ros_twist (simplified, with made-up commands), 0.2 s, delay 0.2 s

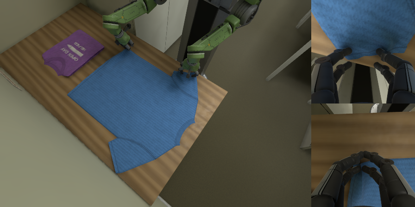R 350 -282 770, -35 -1 -94, -6 100 1, 0, tips 18 -3 147, 18 6 148, -18 4 145, -18 -12 145. L 230 134 750, -23 -10 -97, 40 -92 0, 51, tips 18 35 147, 18 -32 146, -18 -34 147, -18 34 146. Base. Camera 823 369 1576, -32 -27 -91, -67 75 1

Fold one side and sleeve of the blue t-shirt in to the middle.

right_twist: {linear: {x: 0.000, y: 0.000, z: 0.000}, angular: {x: 0.00, y: 0.00, z: 0.00}}
right_gripper: {position: 0.000}
right_thumb: {thumb_x: 0.000, thumb_y: 0.000, thumb_z: 0.000}
right_index: {index_x: 0.000, index_y: 0.000, index_z: 0.000}
right_middle: {middle_x: 0.000, middle_y: 0.000, middle_z: 0.000}
right_ring: {ring_x: 0.000, ring_y: 0.000, ring_z: 0.000}
left_twist: {linear: {x: 0.000, y: 0.000, z: 0.000}, angular: {x: 0.00, y: 0.00, z: 0.00}}
left_gripper: {position: 0.027}
left_thumb: {thumb_x: -0.001, thumb_y: -0.074, thumb_z: -0.015}
left_index: {index_x: 0.000, index_y: 0.099, index_z: -0.025}
left_middle: {middle_x: 0.000, middle_y: 0.089, middle_z: -0.019}
left_ring: {ring_x: 0.000, ring_y: -0.089, ring_z: -0.020}
cmd_vel: {linear: {x: 0.000, y: 0.000}, angular: {z: 0.00}}
